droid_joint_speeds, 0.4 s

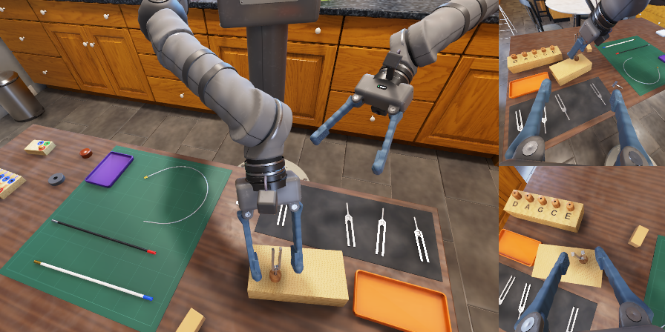R joints 82 5 -96 44 -129 61 -156, 817 -44 100, 56 6 -83, 14 -99 2, 56. L joints 84 54 -99 111 -135 28 -159, 625 111 175, 60 -59 -54, -74 -66 -10, 124. Camera 991 -71 557, -67 -2 -74, 3 100 -5

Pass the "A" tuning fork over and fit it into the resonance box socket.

[0.23, 0.22, -0.06, 0.50, -0.05, 0.24, 0.17, 0.44, 0.00, 0.00, 0.00, 0.00, 0.00, 0.00, 0.00, 0.00]
